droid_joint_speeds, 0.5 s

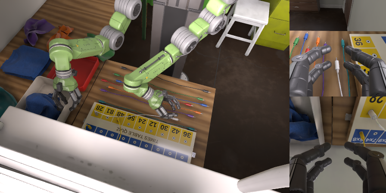R joints 17 18 27 81 147 124 28, 644 -323 162, 46 5 -89, -10 100 0, 26, tips 18 -21 147, 18 21 147, -18 21 146, -18 -21 147. L joints -35 4 64 14 70 144 -32, 492 139 86, 7 86 -51, 100 -6 2, 25, tips 18 21 146, 18 -20 147, -18 -21 146, -18 21 146. Torso joints 664. Base. Camera 911 99 942, -46 -13 -88, -30 95 2

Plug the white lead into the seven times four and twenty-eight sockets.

[0.00, -0.04, 0.08, -0.06, 0.01, -0.03, 0.01, 0.79, 0.000, 0.000, 0.000, 0.000, 0.000, 0.000, 0.000, 0.000, 0.000, 0.000, 0.000, 0.000, -0.01, 0.05, -0.17, 0.08, -0.03, -0.04, -0.01, 0.80, 0.000, 0.000, 0.000, 0.000, 0.000, 0.000, 0.000, 0.000, 0.000, 0.000, 0.000, 0.000, 0.000, 0.000, 0.000, 0.000]
